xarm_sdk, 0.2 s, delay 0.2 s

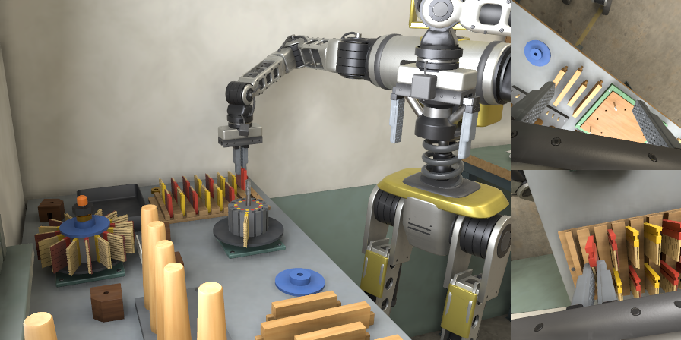R 224 -456 114, 0 0 -100, 93 -36 0, 6. L 369 164 347, 0 0 -100, 0 100 0, 110. Base. Camera 1144 577 585, -65 -69 -32, -73 69 0
right.set_servo_cartesian([224.1, -456.0, 114.0, -179.8, 0.1, 68.7])
right.set_gripper_position(47)
left.set_servo_cartesian([368.8, 164.2, 346.8, -180.0, 0.0, -179.9])
left.set_gripper_position(850)
base.move(0.0, 0.0, 0.0)

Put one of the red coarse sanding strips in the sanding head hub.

right.set_servo_cartesian([269.5, -411.1, 168.0, -179.6, -0.2, 98.8])
right.set_gripper_position(0)
left.set_servo_cartesian([369.1, 164.2, 346.7, -180.0, 0.0, -179.9])
